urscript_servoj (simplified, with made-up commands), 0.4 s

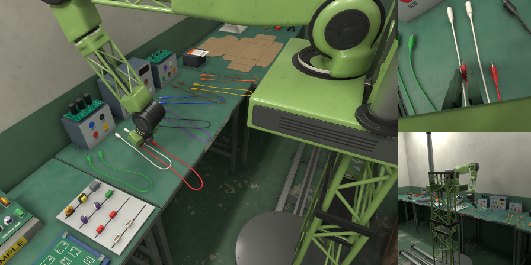R joints -14 79 128 16 -55 14, 680 102 29, 48 -11 -87, -22 -98 0, 12. Torso joints 979. Base. Camera 38 679 790, 39 -65 -65, -88 -47 -5
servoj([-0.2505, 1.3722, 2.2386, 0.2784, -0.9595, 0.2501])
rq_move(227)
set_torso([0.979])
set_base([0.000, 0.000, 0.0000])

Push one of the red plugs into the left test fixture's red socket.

servoj([-0.2325, 1.3181, 2.0879, 0.2378, -0.7735, 0.1168])
rq_move(254)
